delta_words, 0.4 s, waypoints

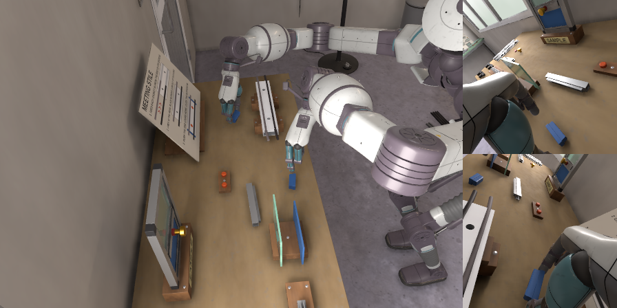R -87 973 1165, 0 100 -1, -38 0 -93, 31, tips 21 22 153, 22 91 155, 9 55 85. L 121 920 864, 0 100 0, 41 0 91, 48, tips 21 -11 153, 21 -104 155, 9 -54 93. Base. Camera 1024, -7 71 70, 100 10 0

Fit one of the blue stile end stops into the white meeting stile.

R right 20 up 62 away 47 tipaway 1 cw 7 close 15t502529493i504470492m500500495 L right 0 open 1t500500500i500500500m500500500 B500500500
